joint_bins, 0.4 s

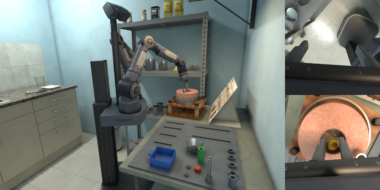R joints -61 52 -39 84 6 50 28, 504 58 197, 25 0 -97, 1 -100 0, 29. L joints 48 -29 -18 132 -19 58 -40, 97 414 210, 0 0 -100, 30 -95 0, 110. Torso joints 548. Base. Camera 180 -1244 503, -2 97 -25, 100 1 -5

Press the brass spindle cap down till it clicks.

125 122 126 123 125 139 129 67 128 128 128 128 128 128 128 255 128 128 128 128
